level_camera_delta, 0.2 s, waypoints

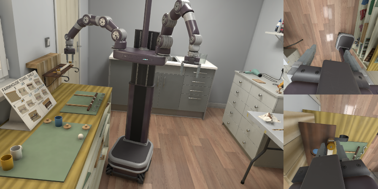R -636 479 1902, 1 100 0, 96 0 29, 36. L 348 334 1289, 0 100 0, -97 0 25, 94. Base. Camera 739, 4 37 93, 99 -10 0

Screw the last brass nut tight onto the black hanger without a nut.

R500500501500500500487 L500500500 B500500500
